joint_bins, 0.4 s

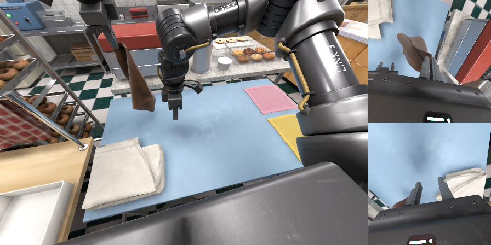R joints 118 11 -108 107 -68 22 105, 473 -70 1043, 0 3 -100, -99 14 1, 41. L joints 140 4 -119 76 -71 34 68, 608 88 1272, 37 -1 -93, 93 -4 37, 4. Torso joints 734. Base. Head -14 52. Camera 123 -19 1423, 60 -15 -78, -25 -97 0

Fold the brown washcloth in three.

128 129 128 129 128 128 129 95 130 129 128 131 131 127 131 0 128 128 128 128 128 128
